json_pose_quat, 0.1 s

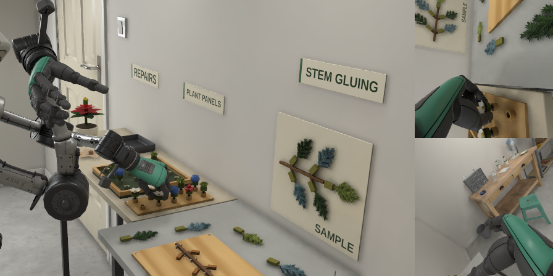R 358 -451 1224, 73 -58 -35, -65 -75 -10, 96, tips 15 -12 123, 21 106 124, 4 106 125, -13 107 122, -28 104 102. L 597 -35 840, 31 47 -83, -83 55 0, 8, tips 15 -30 125, 15 -64 126, 7 -44 74, -10 -40 66, -21 -39 59. Base. Camera 271 -1342 1414, 32 90 -28, 94 -33 3
{"right": {"position": [0.358, -0.451, 1.224], "rotation": [0.159, 0.760, -0.314, 0.547], "gripper": 0.096, "thumb": [0.015, -0.012, 0.123], "index": [0.021, 0.106, 0.124], "middle": [0.004, 0.106, 0.125], "ring": [-0.013, 0.107, 0.122], "little": [-0.028, 0.104, 0.102]}, "left": {"position": [0.597, -0.035, 0.840], "rotation": [0.257, -0.453, 0.842, 0.139], "gripper": 0.008, "thumb": [0.015, -0.030, 0.125], "index": [0.015, -0.064, 0.126], "middle": [0.007, -0.044, 0.074], "ring": [-0.010, -0.040, 0.066], "little": [-0.021, -0.039, 0.059]}, "base": [0.000, 0.000, 0.000]}

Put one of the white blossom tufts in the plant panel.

{"left": {"position": [0.597, -0.035, 0.843], "gripper": 0.000, "thumb": [0.016, -0.046, 0.119], "index": [0.017, -0.049, 0.120], "middle": [0.007, -0.044, 0.071], "ring": [-0.010, -0.040, 0.063], "little": [-0.021, -0.039, 0.056]}}
